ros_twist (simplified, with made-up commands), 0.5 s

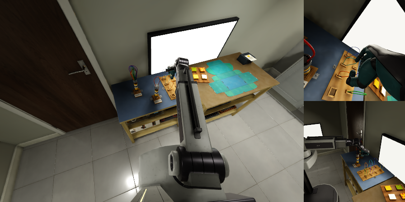R 701 -37 215, -4 0 -100, 99 13 -4, 13, tips 17 25 104, 17 70 105, 6 37 87, -9 31 78, -18 32 70. Base. Camera 24 165 892, 55 -4 -84, -8 -100 0

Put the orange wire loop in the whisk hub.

twist: {linear: {x: 0.023, y: -0.057, z: -0.127}, angular: {x: 0.03, y: -0.06, z: 0.00}}
gripper: {position: 0.013}
thumb: {thumb_x: 0.000, thumb_y: 0.000, thumb_z: 0.000}
index: {index_x: 0.000, index_y: 0.000, index_z: 0.000}
middle: {middle_x: 0.000, middle_y: 0.000, middle_z: 0.000}
ring: {ring_x: 0.000, ring_y: 0.000, ring_z: 0.000}
little: {little_x: 0.000, little_y: 0.000, little_z: 0.000}
cmd_vel: {linear: {x: 0.000, y: 0.000}, angular: {z: 0.000}}
